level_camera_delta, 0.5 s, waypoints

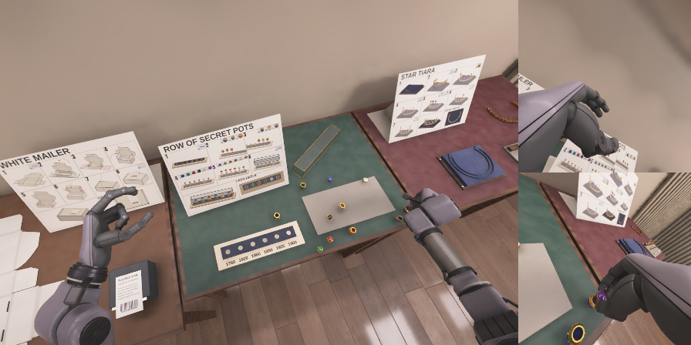R 572 825 328, 0 100 0, 68 0 74, 13, tips 15 33 124, 22 62 125, 5 59 125, -12 43 56, -28 40 51. L -257 470 191, 73 13 67, 62 28 -73, 48, tips 15 -15 124, 23 -78 125, 5 -78 125, -11 -40 66, -27 -38 59. Base. Head -17 60. Camera 877, 0 87 50, 100 0 0

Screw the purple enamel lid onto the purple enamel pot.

R501511500500500501487t501507498i500495499m500498499r500500500l500500500 L500500500499500500501t500500500i500501500m500500500r500500500l500500500 B500500500
